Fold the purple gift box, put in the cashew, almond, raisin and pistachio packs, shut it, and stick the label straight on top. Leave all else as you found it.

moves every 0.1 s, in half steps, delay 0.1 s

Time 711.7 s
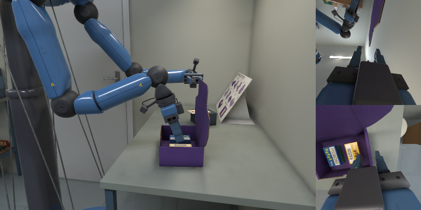C514 R519575430534594498494500400041e422541428 L544532496495500400600500495040e468524543

R491548498 L488500454
R490556497501500498500 L486500445500502500500
R490552497501500498468 L486498445
R491538498 L491498454500500500471
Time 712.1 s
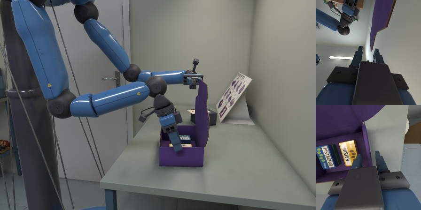C514 R517584430535594498494500400041e419542428 L541532487494500400600500494030e466526540

R497522500 L497500466
R499510502 L500502482
hold
hold
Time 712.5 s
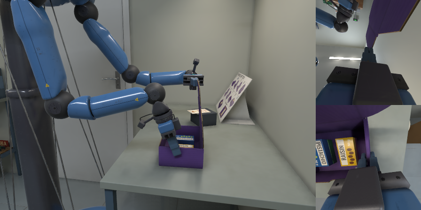C514 R517589429535594497493500400013e417542428 L541532481494500400600500494001e464527537

L497502497501500498500
R500502503502498501496 L493502496500502490500
R500502503502496501504 L488502498499502476500
L484504497498500462500
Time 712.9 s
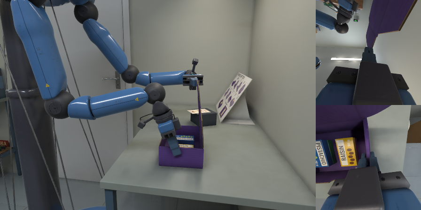C514 R517589429535594497493499400013e417542428 L540532481494500400600494494001e464528537

L480506499498500449500
L477508499497500441500
L476512498497500438500
L476516498498502436500
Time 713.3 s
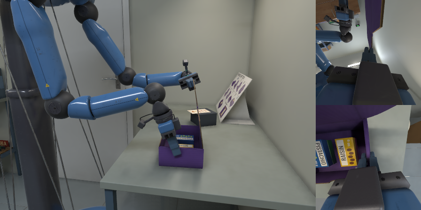C514 R517589429535594497493500400013e417542428 L535533481494500400590456495001e460530537

L478518498498502436500
L481522498496500435500
L483526496496500435500
L485528496499502435500
